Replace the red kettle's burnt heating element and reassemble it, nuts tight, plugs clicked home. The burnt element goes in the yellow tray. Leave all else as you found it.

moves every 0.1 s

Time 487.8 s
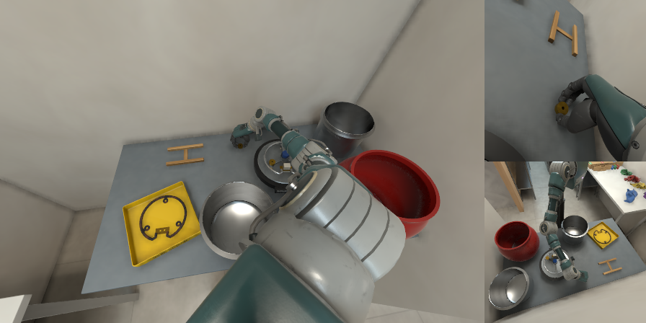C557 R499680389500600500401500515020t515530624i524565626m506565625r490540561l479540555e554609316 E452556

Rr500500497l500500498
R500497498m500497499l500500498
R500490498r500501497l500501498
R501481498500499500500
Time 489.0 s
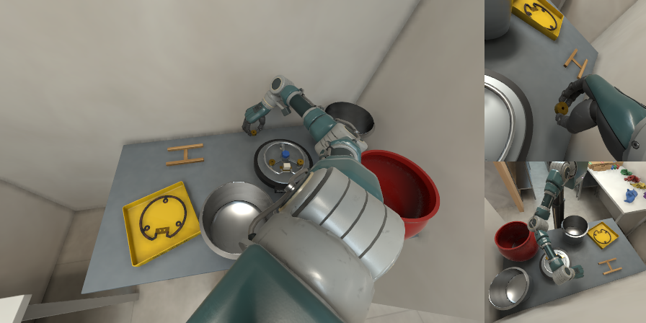C557 R517650385500600500405500468020t516530624i524565625m506564625r490543556l478542551e568596320 E452556

R553485486499461500500
R555489485500459500500
R555491484500459500500
R552493485499461500500e504478508
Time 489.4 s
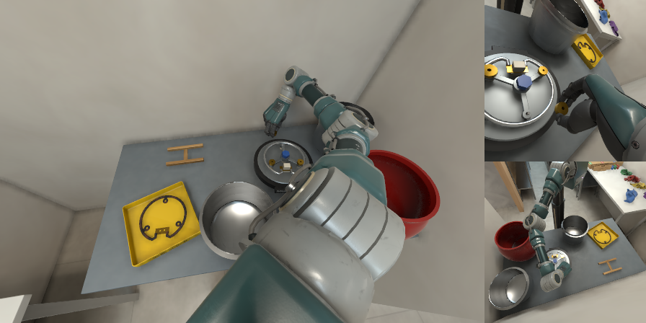C557 R539646380499600501437500423020t516530624i524565625m506564625r490543556l478542551e570587323 E452556

R542503487499469499500e503482506
R531513490499478499500
R517521493500487499500
R506521496t501512497i499492498m500497499
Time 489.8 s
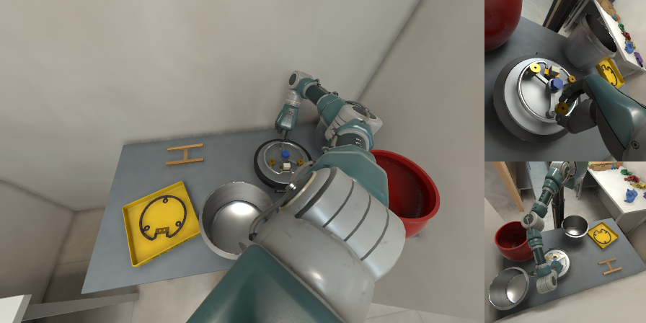C557 R550651377500600500460500408020t516530624i524565625m506564625r490543556l478542551e571583325 E452556

R501514497t501510497m501498499
Rt501509498i499493498
R500499498500500500500
hold
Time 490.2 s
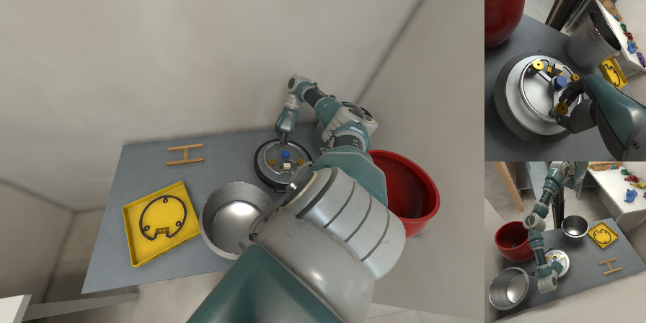C557 R550654377500600500461500408020t515529624i524565625m507564624r490543556l478542551e569585325 E452556

hold
hold
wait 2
R500499496
hold
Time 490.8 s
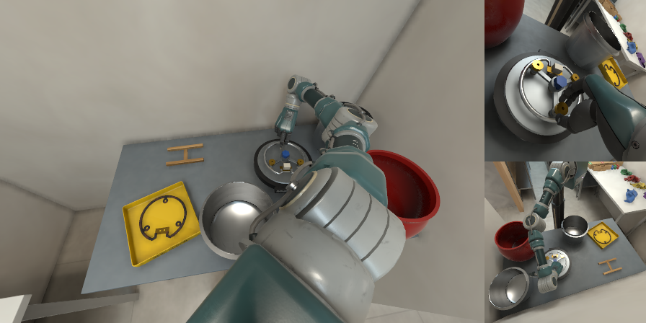C557 R550654377500600500461500408020t515529624i524565625m507564624r490543556l478542551e569585325 E452556

hold
hold
R499502499
R498505499
R497507498
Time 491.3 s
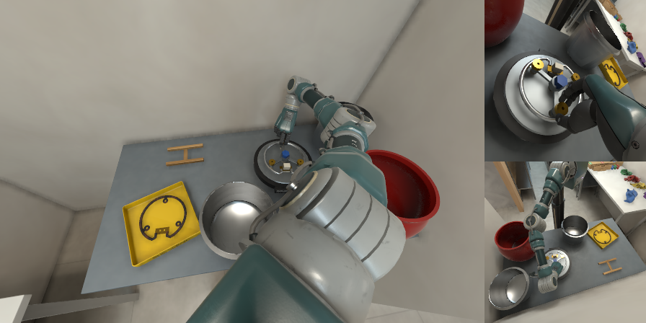C557 R549655377500600500460500408020t515529624i524565625m507564624r490543556l478542551e568586325 E452556

R499506498
R500505498
R500505498
hold
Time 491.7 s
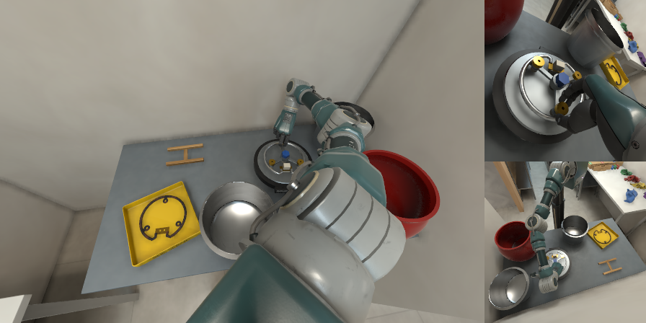C557 R549658378500600500461500408020t515529624i524564625m507564624r490543556l478542551e567587325 E452556

Rt501511497m499498500
Rt502513497i499492498
Rt502514496m500497500
hold
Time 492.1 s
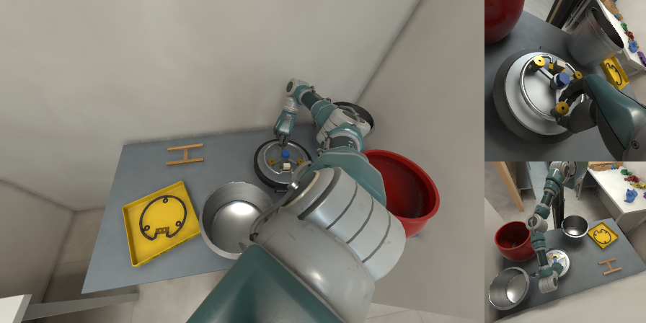C557 R549658378500600500461500408020t515530624i524565625m506564625r490543556l478542551e567587326 E452556

R498502498
hold
R498502498
R498502497
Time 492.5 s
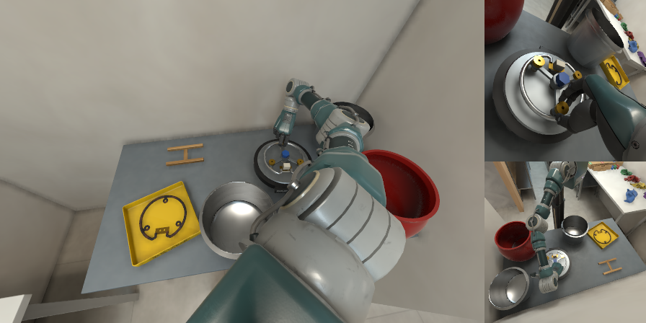C557 R549658378500600500461500408019t516530624i524565625m506564625r490543556l478542551e566588326 E452556

hold
R498503496
Rt501510497
R501499496t501509498i499493498m500497499
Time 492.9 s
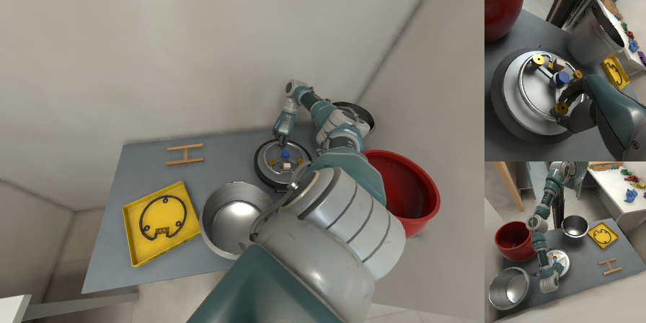C557 R548659377500600500461500408020t515530624i524565625m506564625r490543556l478542551e567588325 E452556

Rt502511497i499492498
R502499498t502513497
Rt503514496m500496498
R501500498
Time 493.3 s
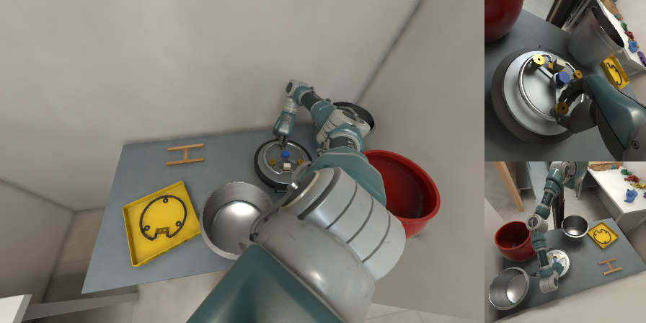C557 R549659377500600500461500408020t515530624i524565626m506564625r490543556l478542551e567588325 E452556

R501500498i498491498
R500500498i498491497
hold
hold
hold
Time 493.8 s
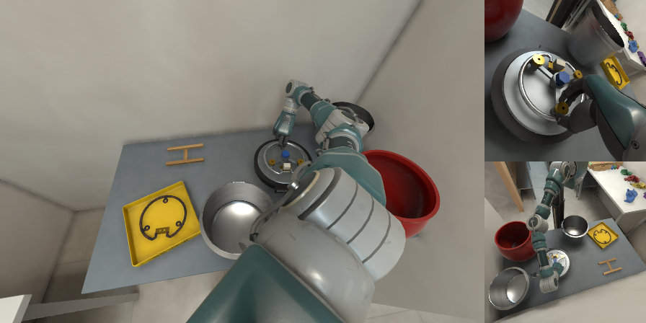C557 R549659377500600500461500408020t515530624i524565625m506564625r490543556l478542551e566588325 E452556

R501499497500510500500t503518494i498488496m499493497
R501500497500521500500t503519494
R502500497501532500500t504520494e521497489
R501499497501540500500m500493497
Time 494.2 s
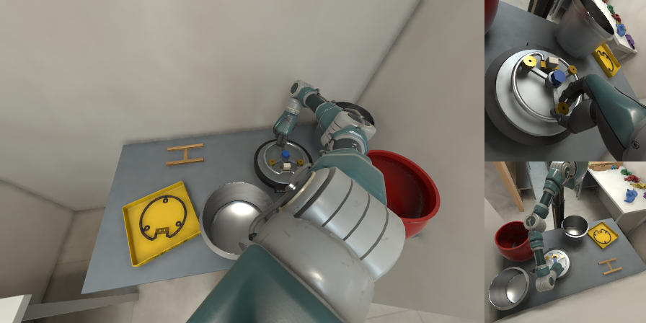C557 R549659377500600500439500421019t514530624i524564625m506564625r490543556l478542551e571587323 E452556

R501499498500544500500
R501500498500544501500e533493475
R501500497500544501500
R500500497501547500500
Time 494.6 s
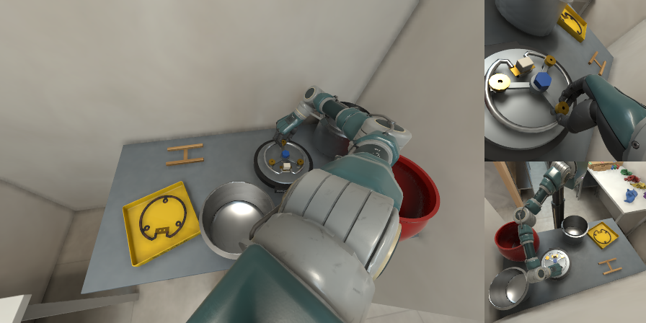C557 R549659377500600500404500470019t514531624i524565625m506564625r490543556l478542551e585584313 E452556

R500501497500552500500
R500501497500553500500
R500500497501549501500
R500501498501545500500e519489474
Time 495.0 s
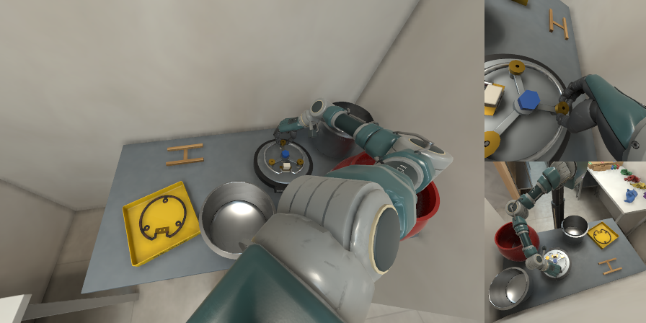C557 R549658377500600500408501539019t514531624i524565625m506564625r490543556l478542551e596584297 E452556

R500501498500542500500e514489481
R500501497500538500500e507504481
R499501497501536500500e499529473
R499501497501537500500e489548470
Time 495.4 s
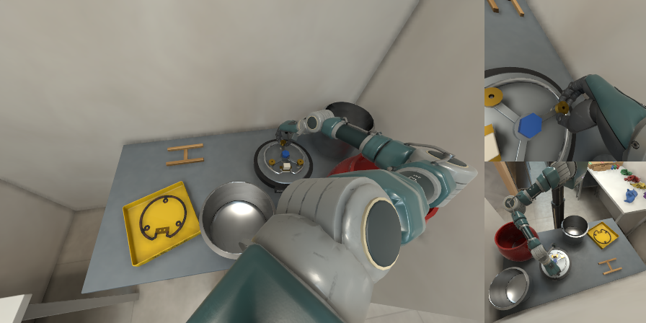C557 R549658377500600499437501578019t515531624i524565625m506564625r490543556l478542551e600586288 E452556

R499501498500542500500e480555472
R500501498500547500500
R499501498500552499500t505518494i498486496m500491497
R499501498500557499500
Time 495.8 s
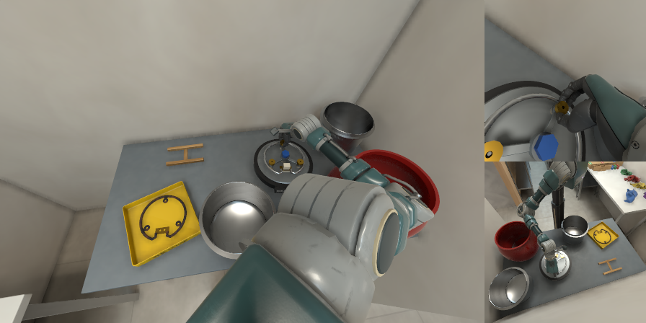C557 R549658377499600500501500600019t516531624i524566625m506564625r490543556l478542551e590607280 E452556

R499501499500561499500
R499500499500562499500
R499500499500562499500
R500500499500561499500e442519534
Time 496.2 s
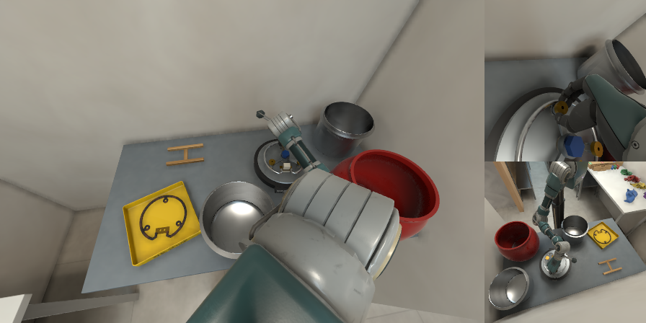C557 R549658377499600500576500565019t517530624i524565625m506563625r490543556l478542551e568623287 E452556

R499500498500546499500t501519493m500495497
R500499498500524499500
R500499498
Rt502516495i498489496m500495498
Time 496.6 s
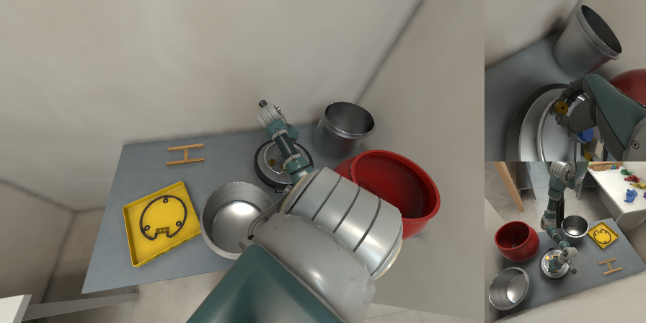C557 R549658377500600501596500529019t516530624i524565625m506563624r490543556l478542551e557625293 E452556

Rt502518495i498488497
R500499499499499500500t501509498i499494499m500497499
R499499500499498500500t500500499i499500500m499500500
R499499500500493500500t500499500i500501500m500501500
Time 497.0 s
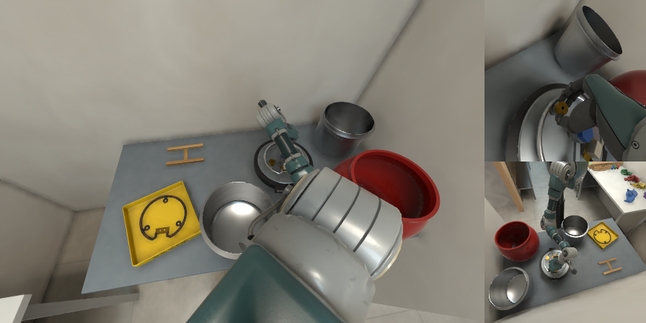C557 R549658377500600500595500530021t516529624i524566626m506564625r490543556l478542551e556625294 E452556

R499499500500485500500t500499500i500502500m500502500
R500499500500470500500t500498500i500502500m501502500
R500499500500453500500t500497500i500503500m500503500e548485475
R501499499500441501500t500495500i500504500m500506500r500499504l500500502
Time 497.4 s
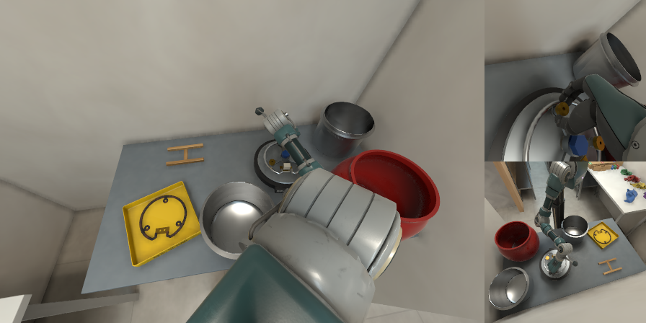C557 R549659377501600499569500572027t516526624i524569626m506567625r490543556l478542551e567622288 E452556

R501499498500437501500l501498505
R501499498501438501500t499497500m500503500r500497504l500499503e556459482
R500499499501439501500r500499505l501498504
R500499500501444501500i499500500r500499505l500499504
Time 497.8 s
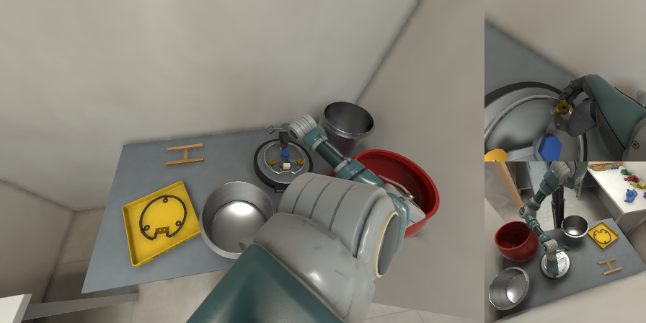C557 R549659377501600499490501599034t515523624i524571626m506571625r490540563l478540556e589607281 E452556

R500499501501452501500r500501503l501499503
R499499500500459501500r500500502l500500502
R500499500500461501500
R500498501500462500500
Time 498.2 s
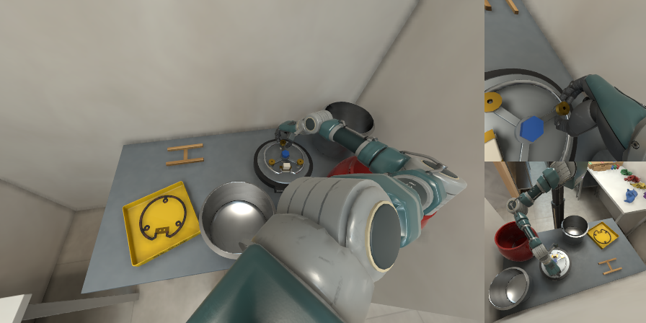C557 R549659377500600499436501577034t515522624i524571626m506571625r490540566l478539559e598589288 E452556

R500498501501461500500
R499498500501459501500
R498499499500453501500
R498499499500447500500
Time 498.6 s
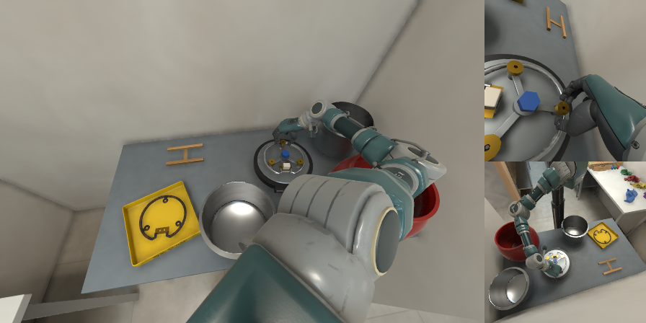C557 R549659377500600500403500526034t515522624i523571626m506571625r490540566l478539559e594589297 E452556

R498498500500446500500
R499498500500448500500
R500498500500450500500t500504501i500494500m500496501
R501498499500452500500m500491501
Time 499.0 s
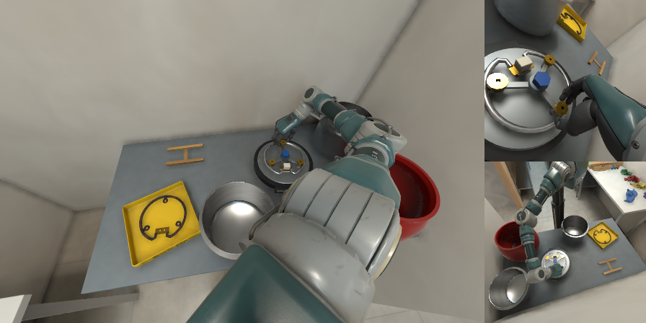C557 R549659378499600500411499455030t515524625i524568626m506569625r490540566l478539559e582587314 E452556

R501498498500454499500t500505500i500494500m500495500
R500498497500467499500t500506500i500499500m500495500
Rt500505499i500496499m500498499
R501499497500504500500t501510497i499493498m500495498r500500498l501500498
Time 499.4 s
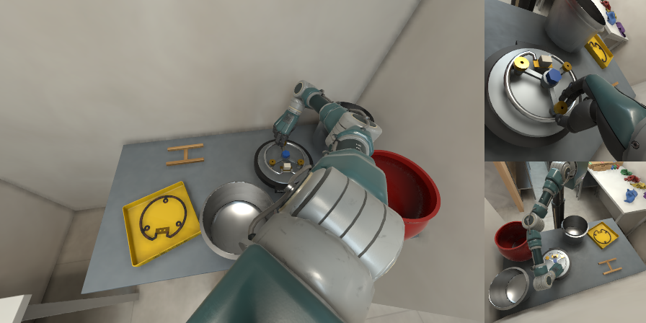C557 R549658378500600500433500426022t515529625i524567626m506565626r490540566l478539559e572587322 E452556

R501499498500516500500t501516495i499490497m500492496r500500497
R501499498500527500500t502519494i498489497m500491496l501500497
R500499498501537500500t503518494i498489497m500490496r500500497
R500499497501544500500t504518494r500500497l500500498
